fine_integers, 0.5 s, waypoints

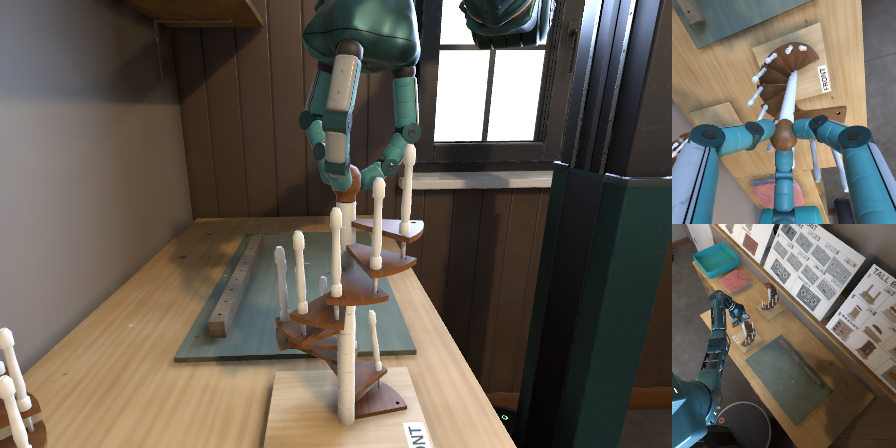R 452 435 281, 13 6 -99, -67 74 -4, 20, tips 0 -19 150, 15 9 150, -16 9 150. Base. Camera 473 779 337, -3 -96 -28, -100 3 -1
45197,43547,28106,-10810,27987,179,2022,0,-1862,14973,1538,888,14957,-1632,942,15023,0,0,0

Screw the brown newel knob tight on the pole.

45254,43493,28172,-13965,26572,402,2190,0,-1949,14967,1595,892,15007,-1719,935,15010,-2,-3,0
